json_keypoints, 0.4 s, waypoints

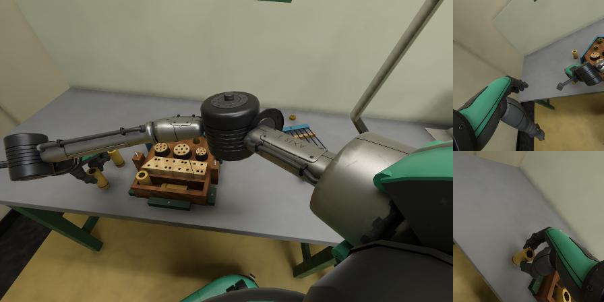R 531 132 75, 1 -1 -100, 97 -24 2, 24, tips 15 28 124, 24 67 125, 7 66 126, -10 42 58, -22 41 53. L 410 331 396, 0 0 -100, -99 16 0, 96, tips 15 12 123, 21 -106 124, 4 -106 125, -13 -107 122, -28 -104 102. Base. Head -28 43. Camera 114 -39 504, 58 -34 -74, -46 -88 4
{"right": {"points": [529.4, 132.7, 194.5, 509.9, 137.2, 74.2, 552.5, 126.6, 74.9], "thumb": [15.4, 27.6, 124.3], "index": [23.5, 66.8, 125.5], "middle": [6.6, 66.2, 125.6], "ring": [-9.7, 42.3, 58.2], "little": [-21.8, 41.3, 52.9]}, "left": {"points": [409.3, 330.9, 516.4, 352.4, 340.1, 396.2, 466.9, 321.2, 396.6], "thumb": [15.1, 12.0, 123.1], "index": [21.1, -105.7, 124.2], "middle": [4.0, -106.2, 125.3], "ring": [-12.5, -106.9, 121.5], "little": [-28.1, -104.4, 102.2]}, "base": [0.0, 0.0, 0.000], "head": [-0.486, 0.750]}

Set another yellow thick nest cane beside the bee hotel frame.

{"right": {"points": [528.6, 131.1, 187.3, 517.0, 134.7, 67.1, 544.7, 127.8, 67.6], "thumb": [16.3, 33.3, 123.3], "index": [23.6, 63.8, 124.5], "middle": [6.6, 64.5, 125.2], "ring": [-9.7, 41.3, 59.3], "little": [-20.8, 40.3, 53.9]}, "left": {"points": [409.3, 331.0, 516.4, 352.4, 340.3, 396.2, 466.8, 321.4, 396.6]}, "base": [0.0, -0.1, 0.000]}
